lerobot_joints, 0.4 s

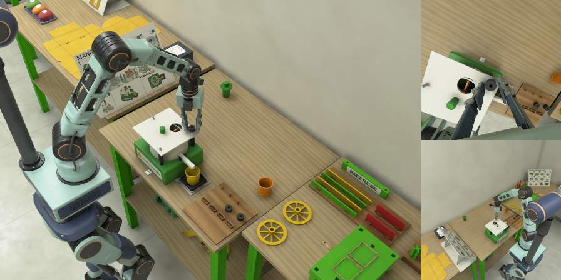R joints 26 26 23 108 -14 47 -36, 490 -59 976, 1 0 -100, 64 -77 1, 35. Torso joints 383. Base. Camera -288 -1111 2264, 44 53 -72, 77 -64 0
{"j1.pos": 26.0, "j2.pos": 26.4, "j3.pos": 23.0, "j4.pos": 108.4, "j5.pos": -13.6, "j6.pos": 47.2, "j7.pos": -35.9, "grip.pos": 25, "t1.pos": 383.4, "forward.pos": 0.0, "left.pos": 0.0, "turn_left.pos": 0.0}

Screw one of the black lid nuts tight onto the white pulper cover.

{"j1.pos": 35.2, "j2.pos": 29.0, "j3.pos": 34.9, "j4.pos": 108.1, "j5.pos": -21.4, "j6.pos": 49.1, "j7.pos": -84.0, "grip.pos": 26, "t1.pos": 383.4, "forward.pos": -0.1, "left.pos": 0.1, "turn_left.pos": 0.0}
